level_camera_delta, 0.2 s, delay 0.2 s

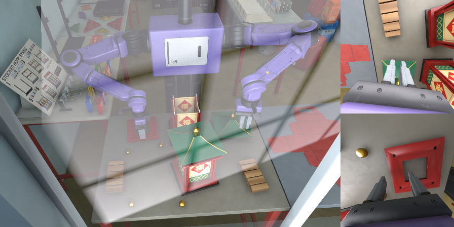R -172 923 838, 0 100 0, -14 0 99, 60. L 283 789 740, 0 100 0, -99 0 14, 16. Base. Camera 971, -3 69 72, 100 4 0

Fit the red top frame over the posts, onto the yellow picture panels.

R499531500 L500500500 B500500500
